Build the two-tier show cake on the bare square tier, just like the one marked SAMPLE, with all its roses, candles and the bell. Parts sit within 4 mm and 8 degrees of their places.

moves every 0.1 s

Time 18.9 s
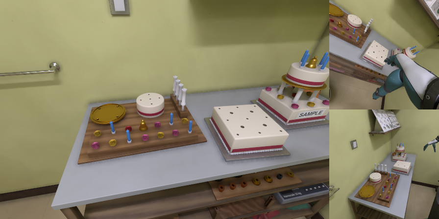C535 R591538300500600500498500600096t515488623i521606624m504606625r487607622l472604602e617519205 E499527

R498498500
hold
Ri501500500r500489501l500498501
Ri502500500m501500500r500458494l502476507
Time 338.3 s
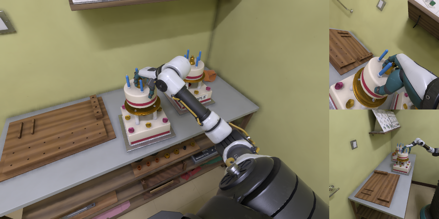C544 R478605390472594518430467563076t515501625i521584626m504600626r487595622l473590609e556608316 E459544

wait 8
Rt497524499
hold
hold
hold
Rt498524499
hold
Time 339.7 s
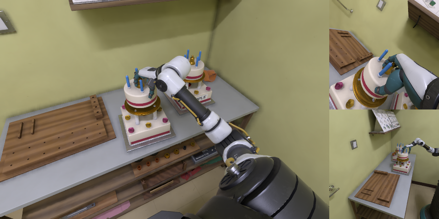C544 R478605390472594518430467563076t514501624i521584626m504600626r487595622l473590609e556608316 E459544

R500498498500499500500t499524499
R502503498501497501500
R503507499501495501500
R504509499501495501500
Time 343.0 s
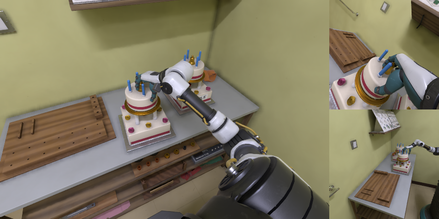C544 R479610390469594516426465558076t515501624i521584626m503600626r487594622l473590609e562606315 E459544

hold
R500500498
R500501498
R500502498
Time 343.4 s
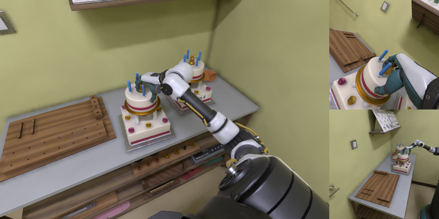C544 R479611390468593516426465558076t515501624i521584626m503600626r487594622l473590609e562607315 E459544

R499501498
hold
R499499499
R500499499t498524499
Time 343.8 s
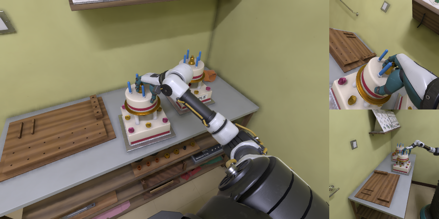C544 R479612390468593516426465558076t515501624i521584626m503600626r487595622l473590609e562607314 E459544

hold
hold
Rt497524499
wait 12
Ri500497499
hold
hold
Rm500487500
Rt497519500i499498500m500490500r502494501
Rt499507500i500499500m500496500r501498500l500501500
Rt500499500i500501500m500501500r500501500
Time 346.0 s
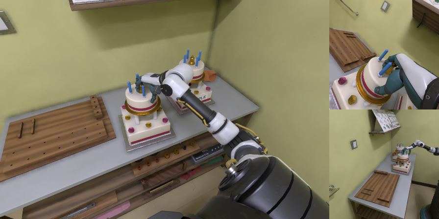C544 R479612390469594516426465558076t515501624i521584625m503601625r487595622l473591609e562607315 E459544

Rt500497500i500503500m500503500r500503500l500503499
Rt500495500i500505500m500504500r500504500l500504498
Rt500487498i500524498m500504500r501510500l500512494
Rt500489498i499523497r501510500
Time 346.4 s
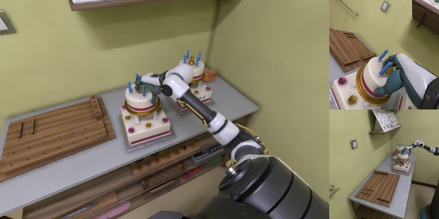C544 R479612390468593516426465558085t515497624i522588625m503605625r487599622l473593608e562607314 E459544

Rt500493499i499513498r500506500l499510495
Rr500501500l499506497
hold
hold
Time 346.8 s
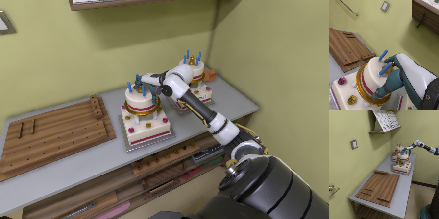C544 R479612390468593516426465557096t515487623i521603625m503606625r487607622l472603603e562607314 E459544

hold
R499498499
R499494499
R499488498
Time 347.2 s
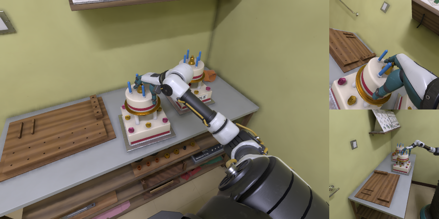C544 R479611390468593516426465557096t515487623i521603625m503606625r487607622l472604602e562607315 E459544

R499479498
R499472499
R499466499
R499463499
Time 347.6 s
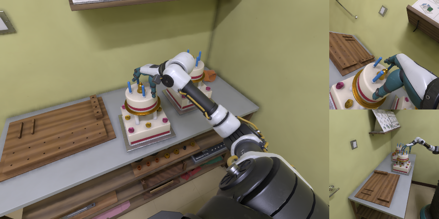C544 R479600390468593516426465558096t515487623i521603625m503606625r487607622l472604602e562603318 E459544

R499464499
R499469498
R499481498
R500491499
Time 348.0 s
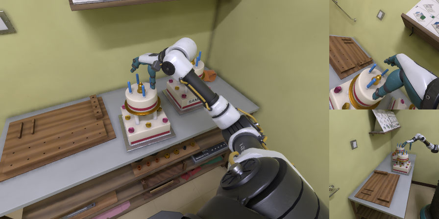C544 R479590390468593516426465558096t515487623i521603625m503606625r487607622l472604602e560599323 E459544

hold
hold
hold
R486497487
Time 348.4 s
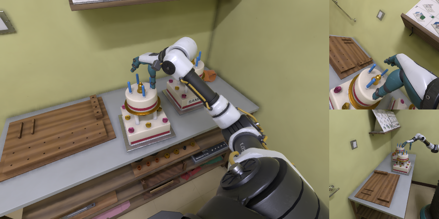C544 R479590390468593516426465558096t515487623i521603625m503606625r487607622l472604602e560598323 E459544

R473495476
R465494470
R465493470
R466493471
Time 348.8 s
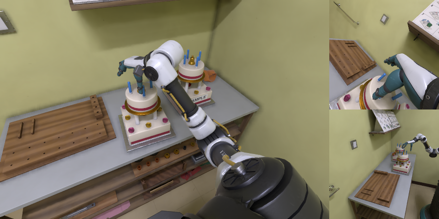C544 R466588379468593517426464558096t515487623i521603625m503606625r487607622l472604602e541609320 E459544

R467494471
R468494470
R470494472
R480495481
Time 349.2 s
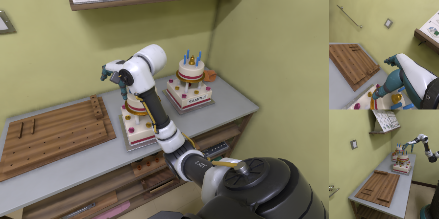C544 R453586368468593516426464558096t515487623i521603625m503606625r487607622l472604602e514615312 E459544

R492497491
R500498498
hold
hold
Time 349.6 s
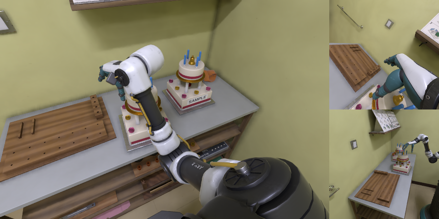C544 R453586367468593516426465558096t515487623i521603625m503606625r487607622l472604602e510616310 E459544

hold
hold
hold
hold
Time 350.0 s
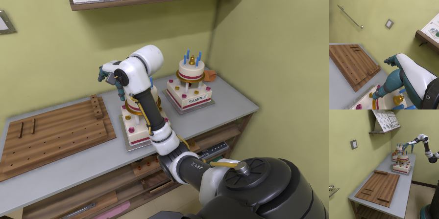C544 R453586367468593516426465557096t515487623i521603625m503606625r487607622l472604602e510616310 E459544

hold
hold
hold
hold
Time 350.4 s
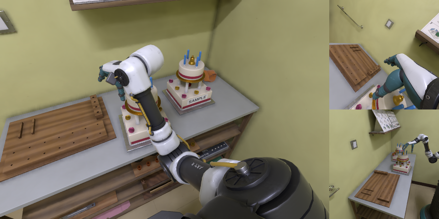C544 R453586367468593516426465558096t515487623i521603625m503606625r487607622l472604602e510616310 E459544

hold
hold
hold
hold
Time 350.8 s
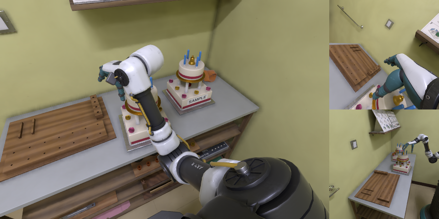C544 R453586367468593516426465557096t515487623i521603625m503606625r487607622l472604602e510616310 E459544

done
